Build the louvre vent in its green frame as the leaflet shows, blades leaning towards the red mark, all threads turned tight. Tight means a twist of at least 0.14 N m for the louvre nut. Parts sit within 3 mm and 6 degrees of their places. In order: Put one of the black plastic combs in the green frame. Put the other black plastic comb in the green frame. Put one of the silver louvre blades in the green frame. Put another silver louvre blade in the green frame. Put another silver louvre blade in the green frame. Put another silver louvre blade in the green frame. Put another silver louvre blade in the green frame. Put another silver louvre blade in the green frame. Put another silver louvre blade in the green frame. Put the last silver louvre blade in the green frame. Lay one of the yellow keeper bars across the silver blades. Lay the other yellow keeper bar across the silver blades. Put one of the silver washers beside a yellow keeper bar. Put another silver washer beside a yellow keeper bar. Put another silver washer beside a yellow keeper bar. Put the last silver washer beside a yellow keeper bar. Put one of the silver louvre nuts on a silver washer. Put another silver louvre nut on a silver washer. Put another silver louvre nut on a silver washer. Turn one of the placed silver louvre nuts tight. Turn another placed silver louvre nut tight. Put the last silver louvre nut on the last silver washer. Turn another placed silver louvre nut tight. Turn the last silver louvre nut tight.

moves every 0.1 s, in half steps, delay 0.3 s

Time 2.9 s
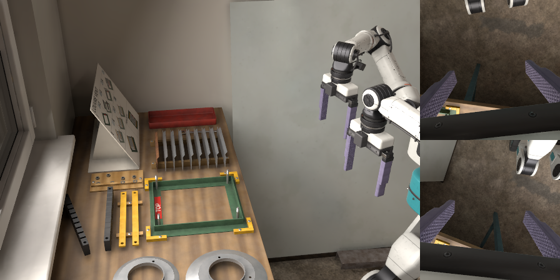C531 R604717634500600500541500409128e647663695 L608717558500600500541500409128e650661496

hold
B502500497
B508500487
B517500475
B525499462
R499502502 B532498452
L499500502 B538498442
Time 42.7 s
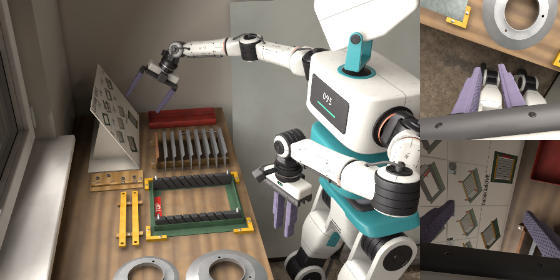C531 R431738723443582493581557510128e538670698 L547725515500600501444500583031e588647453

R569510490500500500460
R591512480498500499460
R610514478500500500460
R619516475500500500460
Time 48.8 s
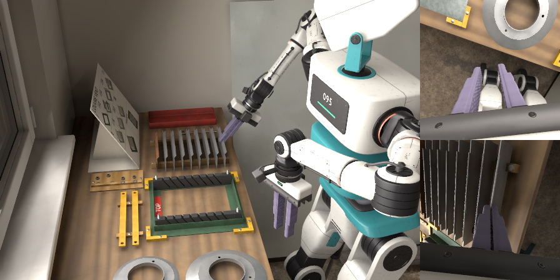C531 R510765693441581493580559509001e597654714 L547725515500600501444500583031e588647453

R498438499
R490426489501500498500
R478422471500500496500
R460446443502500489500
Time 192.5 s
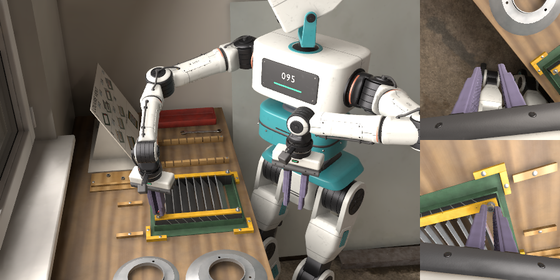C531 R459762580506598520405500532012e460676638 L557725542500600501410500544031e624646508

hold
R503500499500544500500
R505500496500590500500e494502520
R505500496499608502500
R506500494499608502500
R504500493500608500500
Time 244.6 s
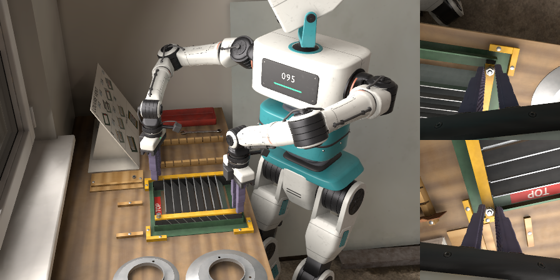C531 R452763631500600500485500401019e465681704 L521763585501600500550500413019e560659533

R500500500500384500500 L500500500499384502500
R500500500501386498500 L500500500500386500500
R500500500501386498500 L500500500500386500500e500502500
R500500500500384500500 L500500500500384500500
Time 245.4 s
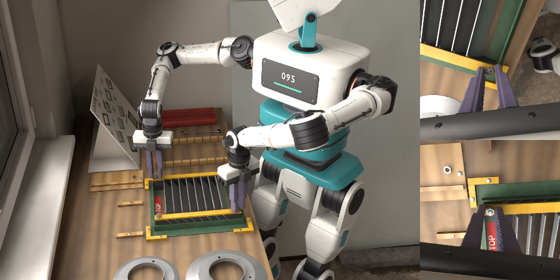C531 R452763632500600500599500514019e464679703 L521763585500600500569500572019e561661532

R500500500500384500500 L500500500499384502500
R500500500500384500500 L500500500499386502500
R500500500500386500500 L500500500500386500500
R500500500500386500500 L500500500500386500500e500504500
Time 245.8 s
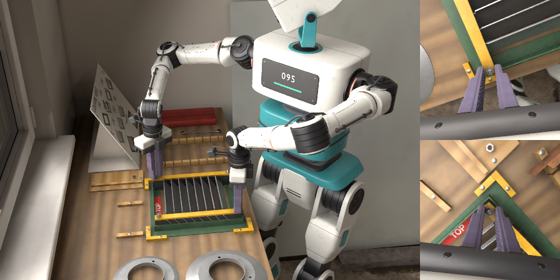C531 R452763632500600501553500585019e464679703 L521763585500600500489500599019e561662531

R500500500500386500500e497490498 L500500500498384499500
R500500500500392500500 L502500501498392499500
R498498499500432500500 L500500500500434500500
R500500500 L500502500500478500500
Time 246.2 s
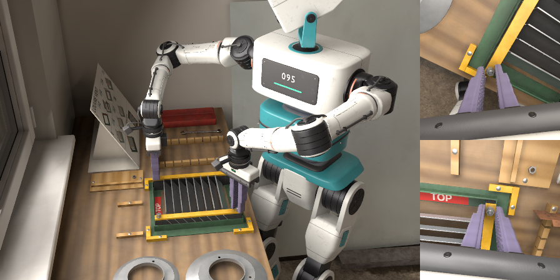C531 R452763632500600501470499595019e464678703 L521763585500600500417500556019e562663531

hold
L500500500500500500500
hold
R500500500500500500481 L500500500500500500481
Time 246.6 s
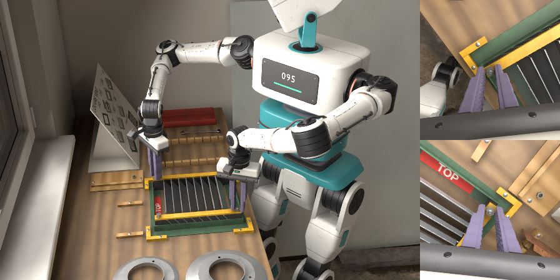C531 R452763631500600501443499582019e463677703 L521763585500600500404500529019e562664531

hold
hold
hold
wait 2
R500500500498508499500 L500500500500508500500
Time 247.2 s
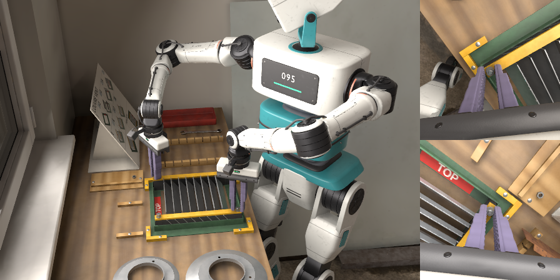C531 R452763632499600501443499582012e463677703 L521763585500600500404500529012e562664531

R500500500500544500500 L500500500500546500500
R500500500500584500500 L500500500500584500500
R500500500500602500500 L500500500500602500500
R500500500500606500500 L501500498500606500500
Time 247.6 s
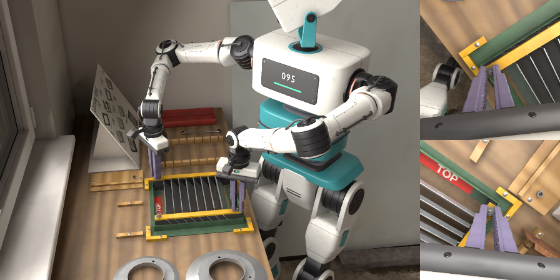C531 R452763632500600500449499586012e463677703 L521763585500600500407500535012e562664531

R500500500500606500500 L501500498500606500500
R500500500499606502500 L501500498500606500500e496490502
R500500500499606502500 L501500498501606498500
R500500500500606500500 L501500498501606498500
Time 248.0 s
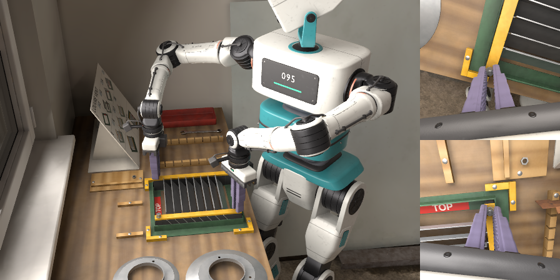C531 R452763632500600501532499595012e464678703 L521763585500600500467500594012e561663531

R500500500500606500500 L501500498500606500500
R500500500500606500500 L501500498500606500500
R500500500500608500500e498496499 L501500498500606500500e496488502
R498500499500608500500 L501500498500606500500
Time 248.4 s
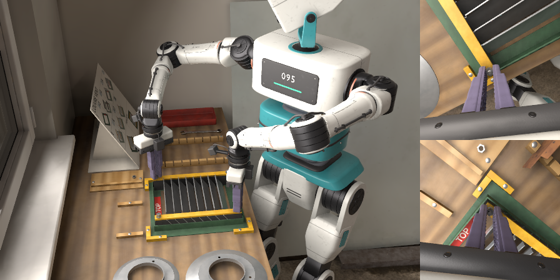C531 R452763632500600500586500551012e464679704 L521763585500600500536500593012e561662532

R498500499500606500500 L501500498500606500500
R498500499500606500500 L501500498500608500500
R498500499500606500500 L501500498500608500500
R498500499500606500500 L500500500500606500500
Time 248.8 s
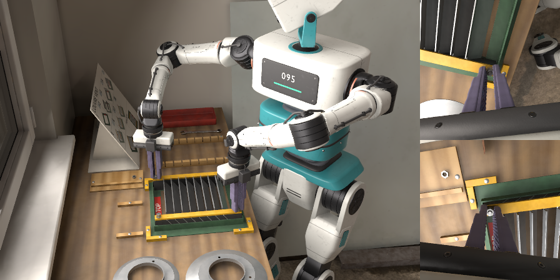C531 R452763632500600500593500463012e464679703 L521763585500600500595500531012e561660532

R498500499499606502500 L502500501500594500500
R498500499501604503500 L502500501500578500500
R498500499500592500500 L502500501499570497500
R498500499500578500500 L501500498499570497500
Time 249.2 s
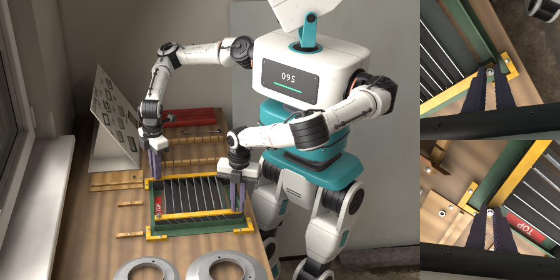C531 R452763632500600500547500412012e464680704 L521763585500600500593500463014e561660532

R498500499500570500500 L501500498500570500500e499492502
R498500499499570502500 L501500498500566500500
R498500499499570502500 L501500498498542499500
R500500500500566500500
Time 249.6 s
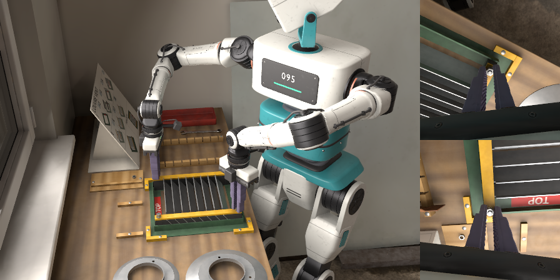C531 R452763632500600501478501402012e465681704 L521763585500600500556500417013e560659533

R500500500500542500500 L501500498500504500500
R501500498500516500500
hold
R501500498500502500500
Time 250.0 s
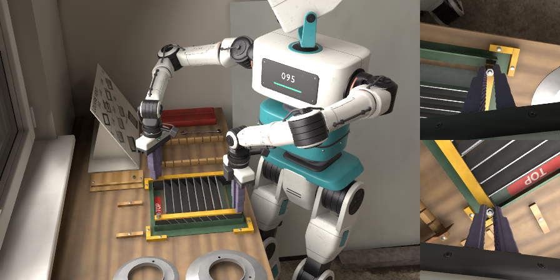C531 R452763632500600501440501420013e465682704 L521763585500600500540500408013e560659533

hold
R501500498500502500510 L501500498500500500510
R501500498500502500505 L501500498500500500508
hold
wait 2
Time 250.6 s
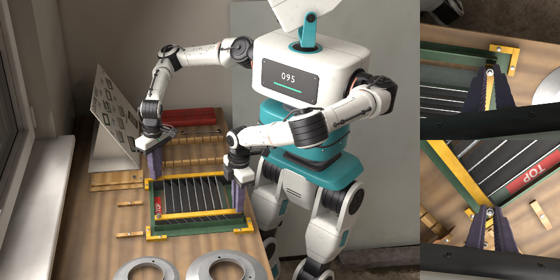C531 R452763632500600501438501421015e465682704 L521763585500600500540500408013e560659533

R499500502
hold
hold
hold
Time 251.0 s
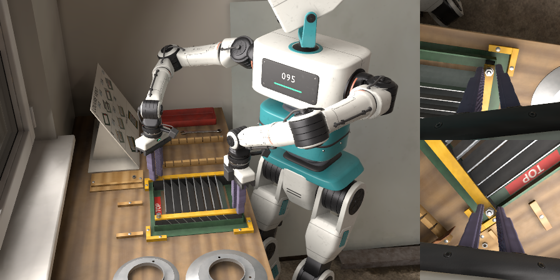C531 R452763631500600501438501422023e465682704 L521763585500600500540500408021e560659533

hold
R500498500 L499498502
R500484500 L499484502
R495472504 L500468500
R471472522500496500500 L502448497500494500500
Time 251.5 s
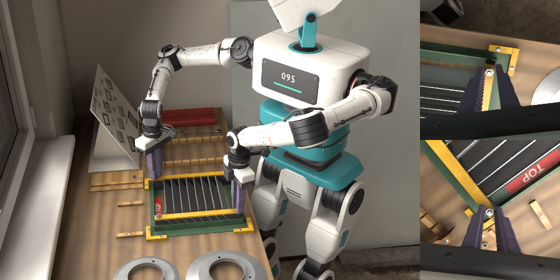C531 R452763632500600501438501422018e465682704 L521763585500600500540500408021e560659533

R444478542500494500500 L500438493500484500500
R421488559500494500500 L501452487498462499500
R414502563500492500500 L504474479498438499500
R430524553500490500500 L505486474500426500500e520480484
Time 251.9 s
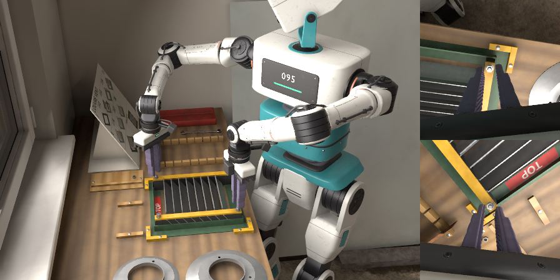C531 R447758635500600501439501421018e466677707 L521755585500600500543500410021e563652531

R454544534500490500500 L504490472500424500500
R479548517499492502500 L506490473500422500500
R493538503499494502500 L506490473500422500500
R500520500 L506490473500424500500
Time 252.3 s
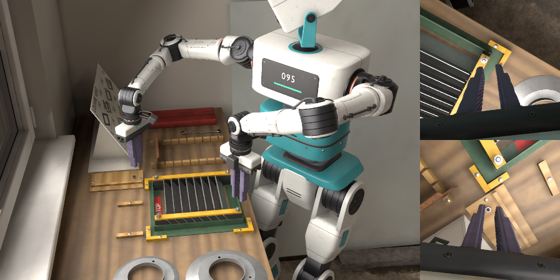C531 R431761647501600501444501417018e467675709 L522749580500600500579500439021e566648528

R500506500502500501500 L506490473500424500500e515486491
L506490473500422500500e518482490
Re498492499 L504488472500422500500e518484490
L504488472500424500500e519486489
